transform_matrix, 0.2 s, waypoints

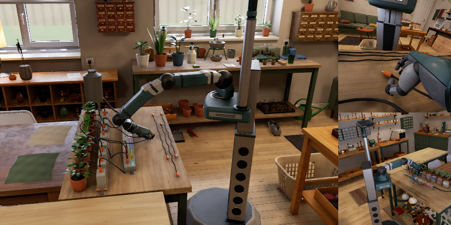R 489 170 17, -12 -52 -84, -99 14 5, 18, tips 17 24 107, 17 70 108, 6 44 74. Base. Camera -10 1789 909, 20 -90 -39, -98 -22 1
matrix: -0.091 -0.989 -0.116 0.489 -0.841 0.139 -0.523 0.170 0.533 0.050 -0.844 0.017; gripper: 0.018; thumb: 0.017 0.024 0.107; index: 0.017 0.070 0.108; middle: 0.006 0.044 0.074
base: 0.000 0.000 0.000

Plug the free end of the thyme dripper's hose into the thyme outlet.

matrix: -0.092 -0.989 -0.116 0.489 -0.841 0.139 -0.523 0.170 0.533 0.049 -0.845 0.012; gripper: 0.011; thumb: 0.017 0.029 0.107; index: 0.017 0.065 0.108; middle: 0.006 0.044 0.075
